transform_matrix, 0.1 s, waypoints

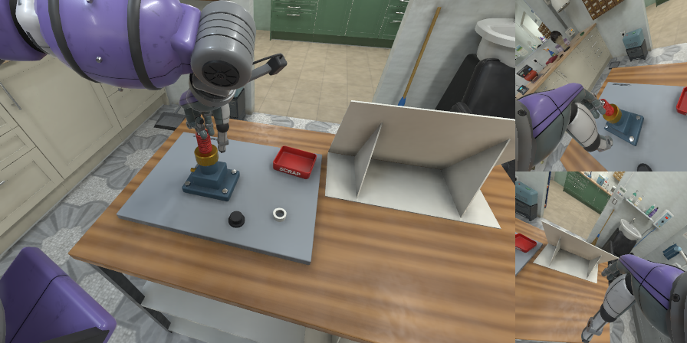R 428 -202 1181, 0 0 -100, 100 0 0, 96, tips 15 -12 123, 21 106 124, 4 106 125, -13 107 122. L 441 314 1022, 0 -1 -100, -38 -93 1, 44, tips 15 -17 124, 23 -76 126, 6 -76 125, -10 -40 65. Base. Head 31 45. Camera 158 42 1310, 61 37 -71, 52 -86 0
right matrix: -0.001 1.000 0.001 0.428 1.000 0.001 0.002 -0.202 0.002 0.001 -1.000 1.181; gripper: 0.096; thumb: 0.015 -0.012 0.123; index: 0.021 0.106 0.124; middle: 0.004 0.106 0.125; ring: -0.013 0.107 0.122
left matrix: 0.925 -0.379 -0.001 0.441 -0.379 -0.925 -0.006 0.314 0.001 0.006 -1.000 1.022; gripper: 0.044; thumb: 0.015 -0.017 0.124; index: 0.023 -0.076 0.126; middle: 0.006 -0.076 0.125; ring: -0.010 -0.040 0.065
base: 0.000 0.000 0.000
head: 0.544 0.783

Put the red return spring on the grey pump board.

right matrix: 0.000 1.000 0.000 0.427 1.000 0.000 0.000 -0.203 0.000 0.000 -1.000 1.181
left matrix: 0.929 -0.371 0.000 0.463 -0.371 -0.929 -0.002 0.357 0.001 0.002 -1.000 1.039; thumb: 0.015 -0.018 0.124; index: 0.024 -0.076 0.126; middle: 0.006 -0.075 0.125; ring: -0.010 -0.040 0.066
base: 0.000 -0.001 0.000
head: 0.540 0.783
